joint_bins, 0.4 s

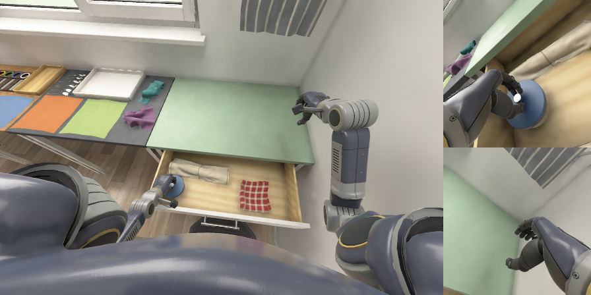R joints 49 35 -48 115 20 -84 15, 526 -242 1068, 26 0 -97, 97 0 26, 60, tips 15 9 124, 21 84 125, 4 84 125, -12 84 122, -27 87 109. L joints -29 -44 24 94 24 -10 -4, 279 292 721, 14 0 -99, -99 0 -14, 22, tips 15 -28 124, 24 -63 125, 6 -66 125, -10 -43 56, -22 -42 51. Torso joints 651. Base. Head 7 60. Camera 98 8 1495, 49 6 -87, 12 -99 0

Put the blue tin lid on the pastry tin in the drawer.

128 128 128 128 128 128 128 159 128 128 128 128 128 128 128 128 128 128 128 128 128 128 128 128 128 128 128 128 128 128 139 129 142 128 128 118 128 128 121 128 128 130 133 129 131 133 128 128 128 128 128 128
